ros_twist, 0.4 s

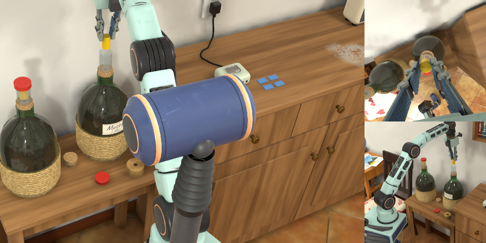R 605 -290 472, 16 -6 -98, -41 -91 -1, 24. Base. Camera -465 710 1507, 44 -59 -68, -73 -67 11

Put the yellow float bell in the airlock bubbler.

twist: {linear: {x: 0.002, y: 0.001, z: -0.077}, angular: {x: 0.00, y: 0.00, z: 0.00}}
gripper: {position: 0.018}
cmd_vel: {linear: {x: 0.000, y: 0.000}, angular: {z: 0.000}}
